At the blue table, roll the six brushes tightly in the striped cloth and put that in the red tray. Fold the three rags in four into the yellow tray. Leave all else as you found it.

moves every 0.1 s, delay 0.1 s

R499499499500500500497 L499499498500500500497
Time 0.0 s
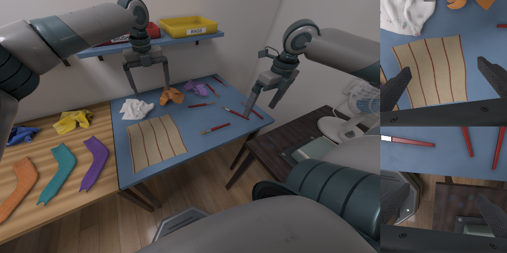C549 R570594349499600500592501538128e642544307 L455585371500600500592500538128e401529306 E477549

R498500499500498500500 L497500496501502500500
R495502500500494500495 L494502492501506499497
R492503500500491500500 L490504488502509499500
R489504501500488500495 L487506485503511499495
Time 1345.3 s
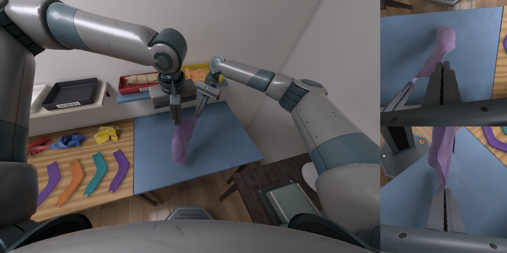C552 R506628364465585460419494558002e590570332 L484598327498600509405501468002e401519328 E500552

R507498506509492495500 L518512491502503501500e524504509
R508498507509492495500 L520512491e525502508
R508499507509492495500 L520513492501503500500
R508499507509492495500 L520513493501503500500
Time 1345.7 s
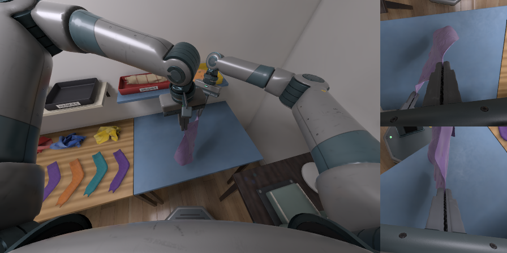C552 R508628367475591467413494549002e589566333 L491603324497599511404500471002e410520331 E500552

R507498507509492495500 L520513495501503500500
R507498507509492495500e497488502 L521513497501503500500
R507499507510492496500 L521514498501503500500
R507499507510492496500 L522514500502503500500
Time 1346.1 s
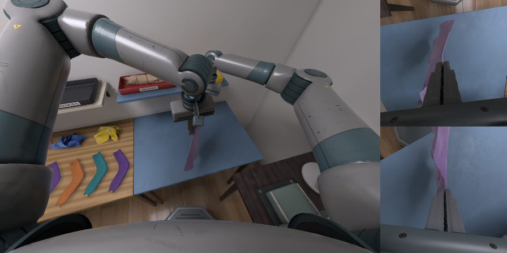C552 R511627370483595475408495540002e588562333 L498608323497599512403500475002e419522333 E500552

R508498508510492496500 L523515501502503500500
R508498508511491496500 L525516503502503500500
R509498509512491497500 L527517503501503500500
R509499508512490497500 L528517503501503501500
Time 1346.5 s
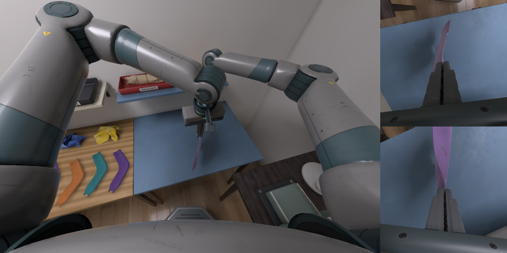C552 R514627373490599486404495529002e589559333 L507614324497599513402500478002e429526336 E500552

R509499508512490497500 L529517504502503501500
R508498508511491497500 L529517504502503500500
R508498508511491497500 L528517504502503500500
R507498507510492498500 L526515504501503500500
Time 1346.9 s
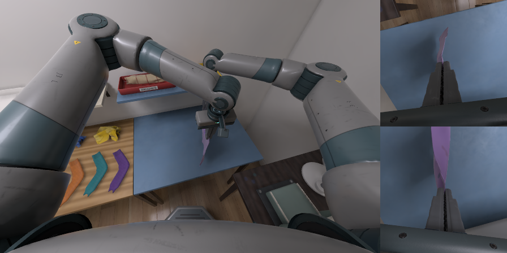C552 R517627377495600500402495517002e592557332 L518621326496599515402499482002e440531337 E500552

R506498506510493498500 L523514503501503500500
R504498505508494498500 L519511503
R503498504506495498500 L514508501501502500500e515505499
L508504500
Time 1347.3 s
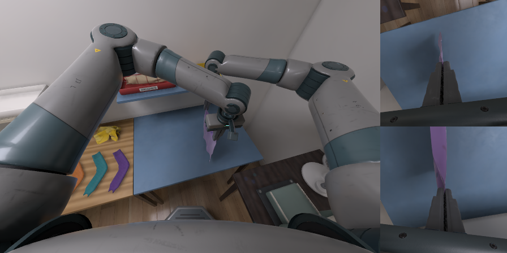C552 R520627379497599511400496507002e595555331 L526626327496599516401499485002e449536337 E500552

hold
R499499499501500500500
hold
hold
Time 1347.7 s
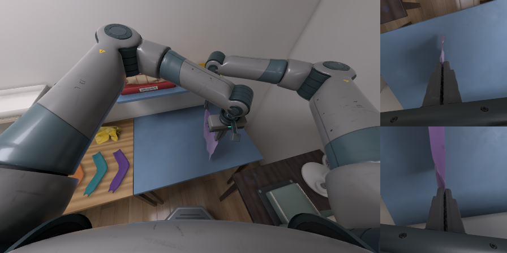C552 R520627380497599513400496506002e596555331 L528627328496599517401499486002e452536337 E500552

L499499499
hold
hold
hold
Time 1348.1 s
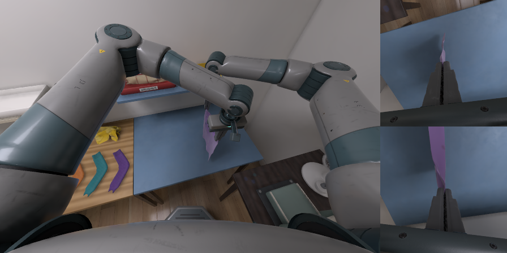C552 R520627380497599513400496506002e596555331 L528627328496599516401499486002e452536337 E500552

hold
hold
hold
hold
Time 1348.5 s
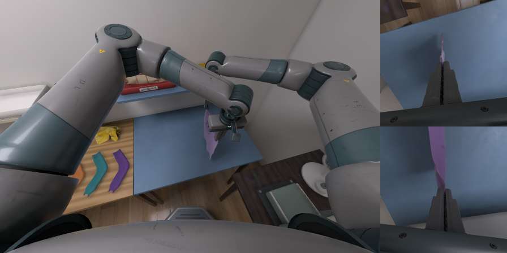C552 R520627380497599513400496506002e596555331 L528627328496599516401499486002e452536337 E500552

hold
hold
hold
hold
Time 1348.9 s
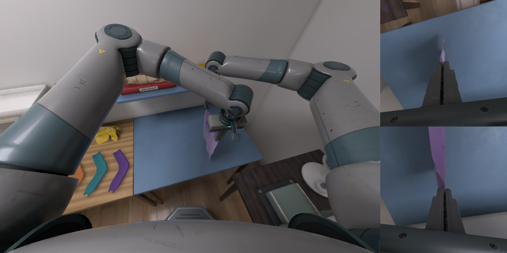C552 R520627380497599513400496506002e596555331 L528627328496599516401499486002e452536337 E500552

hold
R499502499 L498503498
R499506498 L498506498
R498510498 L498509497500500499500
R497511498500500499500 L498511497
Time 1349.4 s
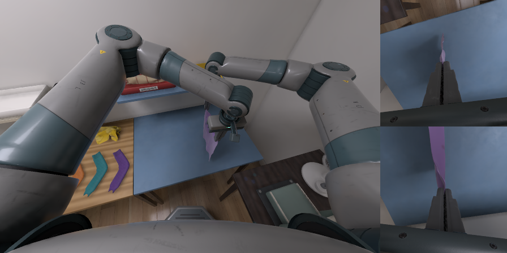C552 R520628380497599513400496506002e596556331 L527628327496599516401499486002e452537337 E500552

R495511498 L496512497501500499500
R493511498 L494512497
R490512497500499500500 L491511496502499500500
R487512496 L489512495
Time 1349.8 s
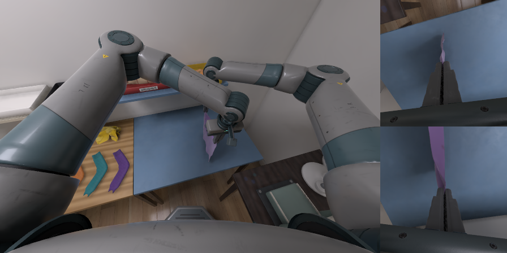C552 R519632379498599513400497506002e595558331 L527632327497598517401500485002e451540337 E500552

R485513496501498500500e488505504 L487513495502499500500
R482513496e484507505 L485514495502499500500
R479514495e483507505 L481514494502499501500
R475514493500499500500e478510506 L477515494502499501500
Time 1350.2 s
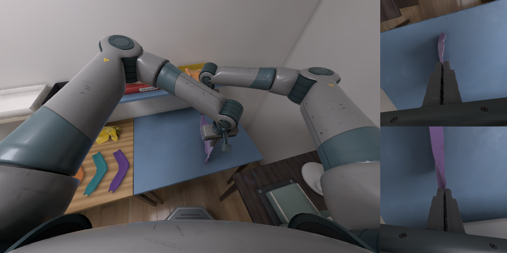C552 R514637379498599514400497504002e591560333 L522637326497598519401500484002e449542338 E500552

R471516492 L472516492502499501500
R467516492500499500500 L469516492502499500500
R465517492 L467517491502499500500
R465516492500499500500 L466517492
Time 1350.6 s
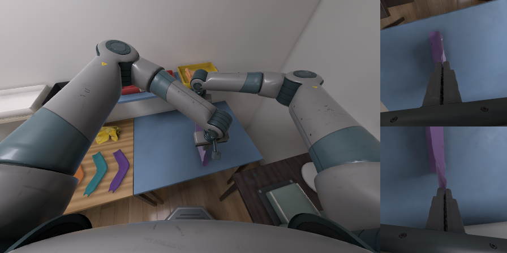C552 R504644376498599513400497503002e583564335 L513643323496597522402500483002e444545338 E500552

R467517492 L468517492502499501500
R469516492501498501500 L470517493
R471517492 L472517493502499501500
R471517492 L473517493502499501500
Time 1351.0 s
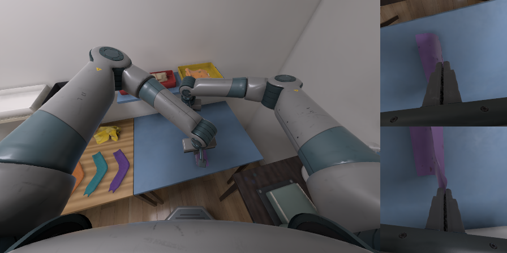C552 R493650374498599513400497502002e573569336 L502650321495597524402500482002e437550339 E500552

R471517493500499500500 L473517493502499501500
R471517493 L473517493502499501500
R472517493 L472517493502500500500
R471517493 L472518493502500500500
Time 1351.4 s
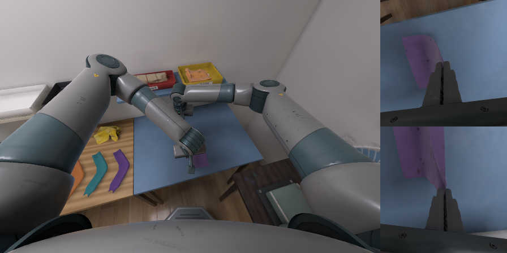C552 R482657372497599513400497501002e563574336 L492656319494596526402499480002e431555339 E500552

R470517493 L471518493502500501500
R469519492 L469519493503500501500e479513497
R468519492 L468520492
R467520491 L467520492503500500500e467524492
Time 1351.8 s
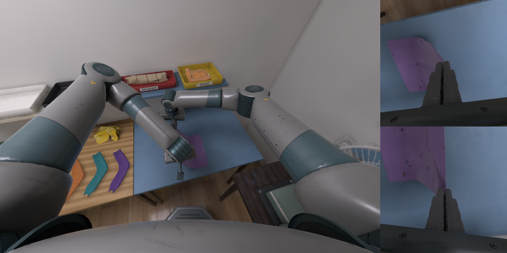C552 R471663370497599513400497501002e552579335 L482663317494596529402499480002e423560338 E500552

R467519491 L467519492502500501500e456537486
R469517492 L469518492502500501500e453541482
R474514493 L474515493502500501500e460533483
R481511495 L480512495e469524485
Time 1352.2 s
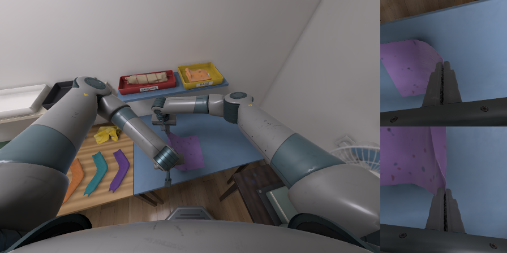C552 R460671367497599513400497501002e540584333 L470670315493595531402499480002e410572334 E500552

R490506496 L489507497502500500500e481514490
R497502498 Le490506495
hold
L501499499
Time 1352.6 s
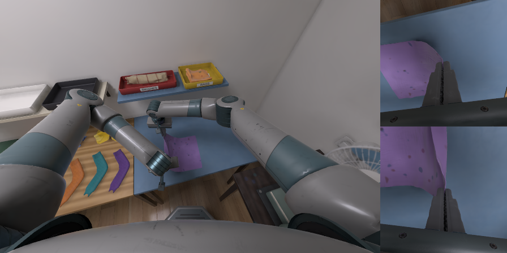C552 R455674366497599513400497501002e534586331 L465674314493594533402500480002e402578330 E500552

R501499499
hold
hold
L502499499
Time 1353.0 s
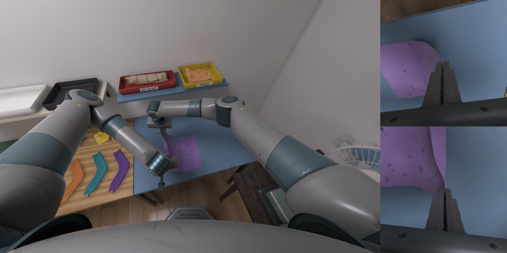C552 R454674366497599513400497501002e534586331 L465674314493594533402500480002e402579330 E500552

L503499499
R502499499
hold
hold
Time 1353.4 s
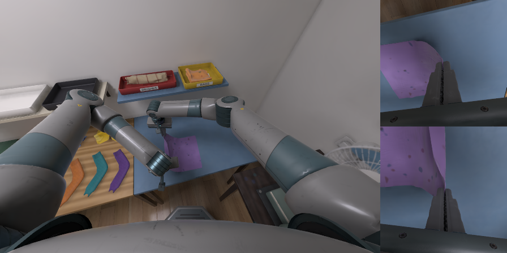C552 R455674366497599513400497501002e534586331 L465674314493594533402500480002e402579330 E500552

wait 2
R509497501500499502500 L509497501500501502500
R519495503500499504500 L517496503500501503500
R529494506500499506500e540497508 L526494505501501504500
R534494506500500507500 L531494505501501505500
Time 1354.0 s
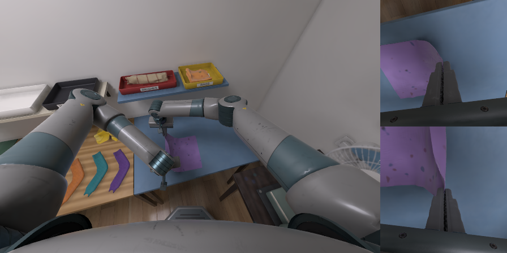C552 R458674367495599513400495500002e539586332 L468673314492594533402498481002e407578331 E500552

R534495507500500508500 L532495505501502506500
R532496506499500509500 L530496505501502506500
R530498506499500509500 L528498505502501505500
R527500505498500509500 L526500505502501505500
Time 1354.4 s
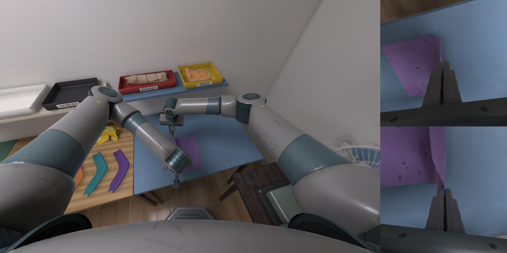C552 R468672369486598513401486500002e555585334 L478672316486593534402492483002e421578334 E500552

R526503505498499510500 L525503504501501506500
R525505505498500511500 L523505504501500507500
R524507506498500512500 L523507504501500507500
R524509505498500512500 L523508504501500507500
